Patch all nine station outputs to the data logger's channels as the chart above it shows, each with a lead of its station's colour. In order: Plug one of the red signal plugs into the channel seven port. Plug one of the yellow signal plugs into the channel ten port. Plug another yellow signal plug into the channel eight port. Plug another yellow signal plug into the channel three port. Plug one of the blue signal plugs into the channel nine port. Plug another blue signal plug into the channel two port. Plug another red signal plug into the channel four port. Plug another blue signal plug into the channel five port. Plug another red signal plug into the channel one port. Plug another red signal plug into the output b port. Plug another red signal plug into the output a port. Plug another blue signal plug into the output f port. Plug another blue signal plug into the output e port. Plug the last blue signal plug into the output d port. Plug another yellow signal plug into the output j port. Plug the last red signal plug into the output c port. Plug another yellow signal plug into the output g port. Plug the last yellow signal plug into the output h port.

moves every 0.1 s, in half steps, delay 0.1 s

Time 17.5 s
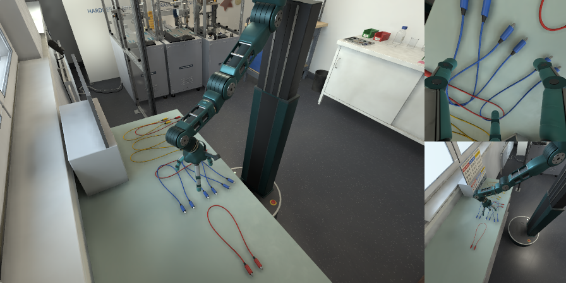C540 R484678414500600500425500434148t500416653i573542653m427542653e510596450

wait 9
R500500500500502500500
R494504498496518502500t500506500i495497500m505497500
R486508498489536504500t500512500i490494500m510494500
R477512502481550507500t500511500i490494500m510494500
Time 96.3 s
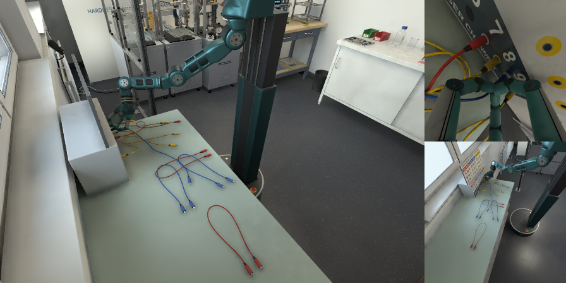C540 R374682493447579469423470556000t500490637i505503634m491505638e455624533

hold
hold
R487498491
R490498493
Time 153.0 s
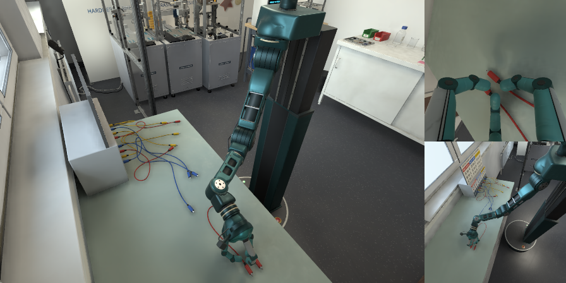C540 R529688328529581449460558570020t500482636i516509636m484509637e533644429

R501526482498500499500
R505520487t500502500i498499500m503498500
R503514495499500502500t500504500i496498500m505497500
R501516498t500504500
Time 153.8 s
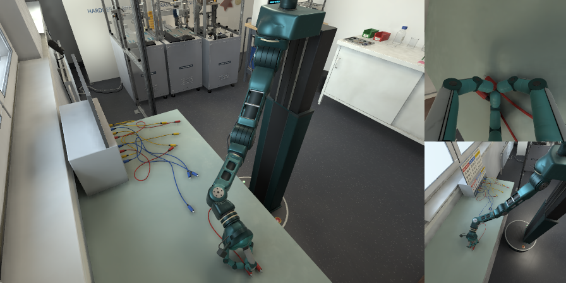C540 R529692325530581449460559570008t500488636i511506636m489506637e531638424

R500498500t500504497i494496495m507496495
R499494502t500508494i487493490m513492490
R498488504t500511491i482490485m518490485
R498482504
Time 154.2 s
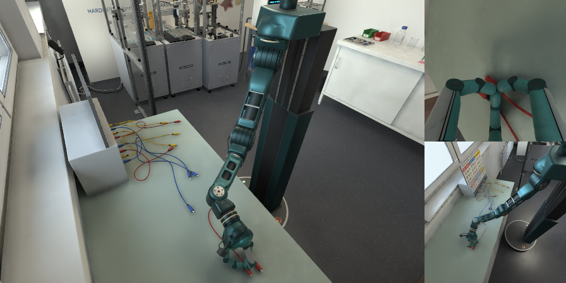C540 R529691325529581449460559570002t500493633i509505636m491505636e532640425

R497478505
R499478506t500507496m517490486
R498486504
Ri483490485
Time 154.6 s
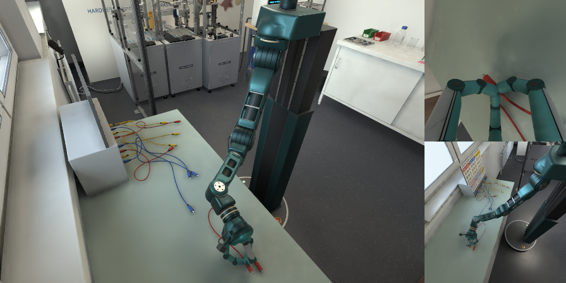C540 R529687326529581449460559570001t500494633i509505637m491505636e532642427

hold
Rt500508495m517490485
R499498502500502500500
R491486509498510499500
R479476523496520498500
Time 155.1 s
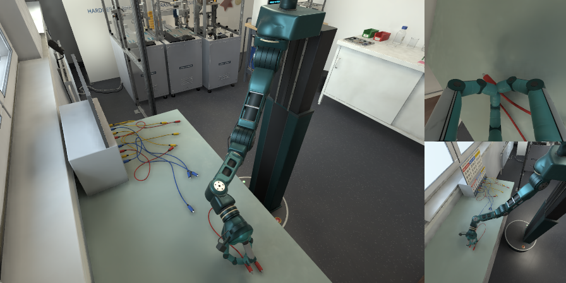C540 R528686326529581449460559570001t500495633i509505637m491505637e532642428

R453472550495530497500
R428472575495536497500
R416478589496538498500
R413482594498536499500
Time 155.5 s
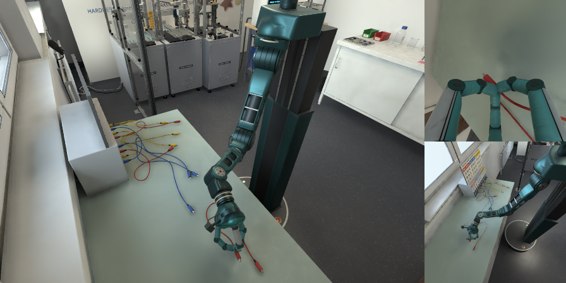C540 R518680336518579441476562575001t500495633i509505637m491505637e535652441

R414488597498536499500
R415490595499534502500
R415492595501534503500
R416492598500534500500
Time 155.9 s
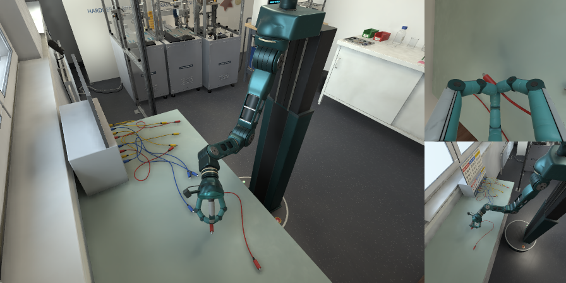C540 R498677357502577437497563577001t500495633i509505637m491505637e538660457

R415492599500536500500
R414492597502536501500
R415494595502534501500
R415494595502534501500
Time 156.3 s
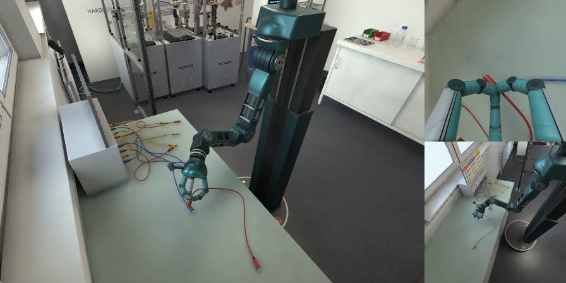C540 R479675379485577438518564575001t500495633i509505637m491505637e540663467

R414494597502536501500
R412494596502536501500
R411494593502536501500
R409498589502536501500
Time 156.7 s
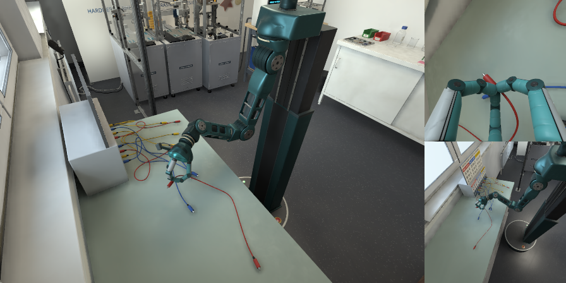C540 R460673400469577445537563568001t500495633i509505637m491505637e539664472

R405504587500538500500
R404508582500538500500
R401516569502538501500
R404522555502536501500
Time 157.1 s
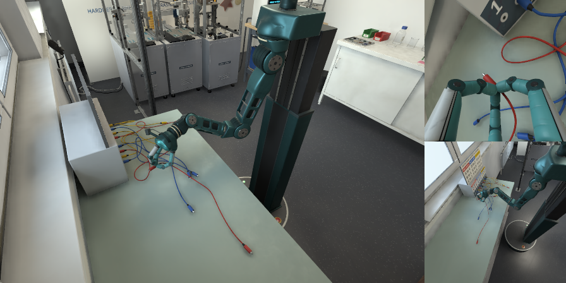C540 R439674420455577455555563555001t500495633i509505637m491505637e534662474

R416526534500528500500
R432528516500522500500
R454524500502514501500
R474518493502508501500
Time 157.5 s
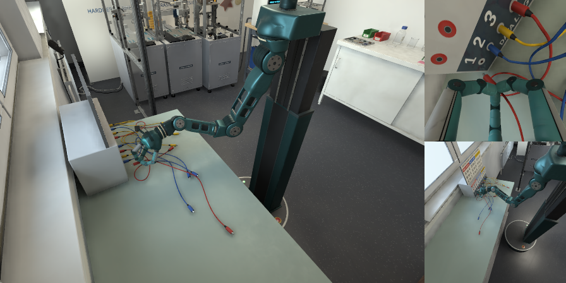C540 R420679429447578466566563541001t500495633i509505637m491505637e525659473

R489508494
hold
R501500498
hold
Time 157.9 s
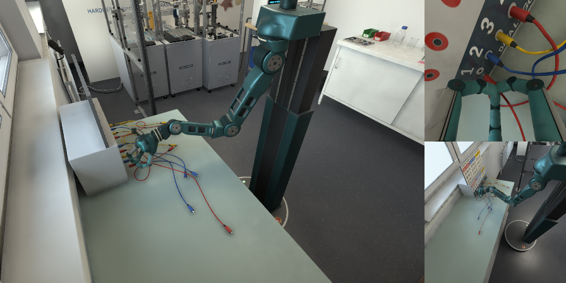C540 R417681428446578468567563539001t500495633i509505637m491505637e523658471

hold
hold
R498500499
R494500499
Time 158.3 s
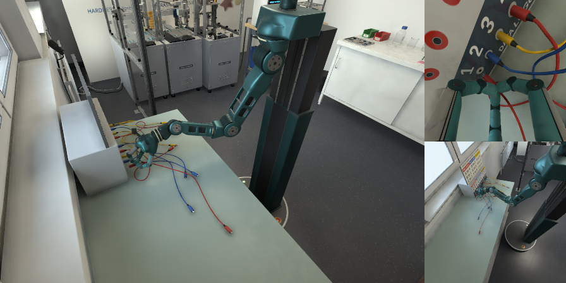C540 R417682428446578468567563539001t500495633i509505637m491505637e523658471

R490498497498498499500
R490498497
R491500495
R492500493
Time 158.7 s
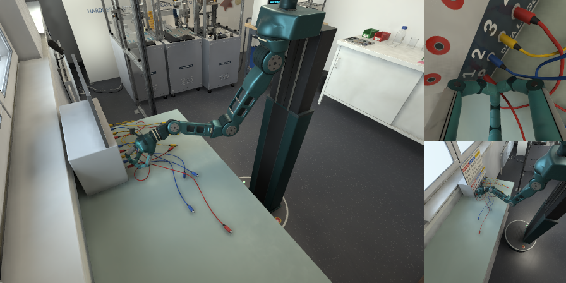C540 R415682428446578467567563540001t500495633i509505637m491505637e521657471

R492498493
R489498494
R488498493
R486498492
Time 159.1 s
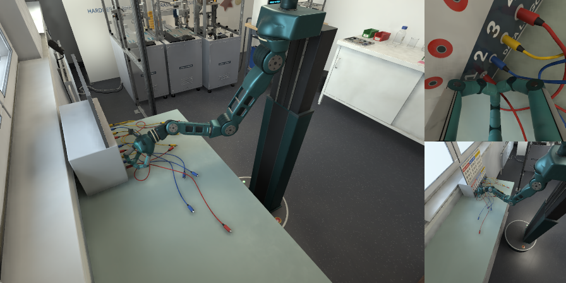C540 R414681427446578467567563540001t500495633i509505637m491505637e519656470

R485498490
R482498488
R482496488
R485498490
